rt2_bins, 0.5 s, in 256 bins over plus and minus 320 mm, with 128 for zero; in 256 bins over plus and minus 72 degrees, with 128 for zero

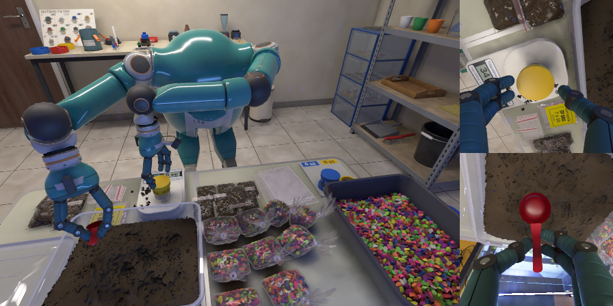R 637 -334 160, 37 13 -92, -28 96 2, 8, tips 0 -13 144, 12 13 146, -12 13 146. L 433 -207 121, 1 0 -100, 91 -41 1, 61, tips 0 39 146, 12 -38 147, -12 -39 147. Base. Camera 1019 -131 576, -80 19 -56, 24 97 -1

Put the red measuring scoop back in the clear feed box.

0 128 128 128 128 128 128 255 128 128 128 128 128 128 128 128 128 128 128 129 128 128 134 136 128 127 128 128 129 128 128 129 128 128 128 128
